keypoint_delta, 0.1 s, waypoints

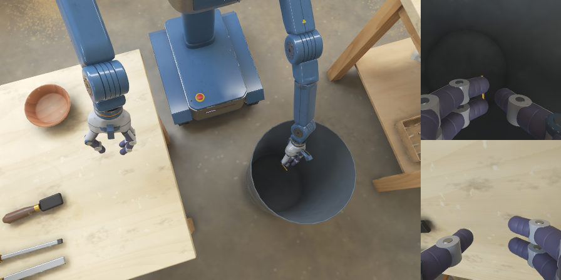R -248 756 162, -20 91 -37, 95 27 15, 33, tips 0 -26 146, 12 25 147, -12 25 147. L 358 1316 214, -1 91 -42, -84 -24 -49, 5, tips 0 12 145, 12 -10 146, -12 -10 147. Camera 1733, 0 97 23, 100 0 0

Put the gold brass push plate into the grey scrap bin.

R501499498495499502503502504t500501500i500500501m500500500 L500500501491499496508503505t500503500i500495500m500493500
